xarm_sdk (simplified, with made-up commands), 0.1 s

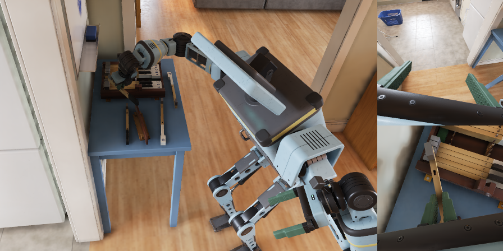R 492 -565 116, 12 -40 -91, -96 -29 1, 11. L 345 412 352, 76 -32 -57, -51 -83 -23, 110. Base. Camera 802 710 1095, -35 -64 -68, -91 42 8
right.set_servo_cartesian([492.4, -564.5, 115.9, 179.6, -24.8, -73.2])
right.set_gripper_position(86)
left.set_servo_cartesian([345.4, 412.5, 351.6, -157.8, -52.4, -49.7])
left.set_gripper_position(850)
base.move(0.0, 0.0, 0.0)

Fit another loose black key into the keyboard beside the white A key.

right.set_servo_cartesian([471.9, -616.8, 116.9, 179.9, -24.5, -57.0])
right.set_gripper_position(1)
left.set_servo_cartesian([345.3, 412.5, 351.7, -157.8, -52.3, -49.7])
base.move(-0.1, -0.1, 0.0)
